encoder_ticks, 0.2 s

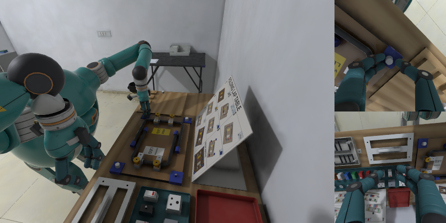R joints 124 101 -60 111 117 -111 -43, 409 -346 238, 0 0 -100, 1 100 0, 28, tips 0 -23 146, 12 22 146, -12 22 147. L joints 121 82 -84 139 -81 80 -152, 363 190 45, 0 1 -100, -58 81 1, 22, tips 0 20 145, 12 -19 147, -12 -19 147. Torso joints 349. Base. Camera 660 -549 563, -18 81 -55, 98 20 -4
3453,3196,1365,3314,3378,780,1556,28,0,-23,146,12,22,146,-12,22,147,3428,2986,1093,3629,1130,2961,318,22,0,20,145,12,-19,147,-12,-19,147,349,0,0,2048

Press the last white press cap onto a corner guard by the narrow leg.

3454,3196,1365,3314,3378,780,1556,28,0,-23,146,12,22,146,-12,22,147,3460,2997,1124,3620,1187,2992,307,22,0,19,145,12,-20,147,-12,-20,147,349,0,0,2048
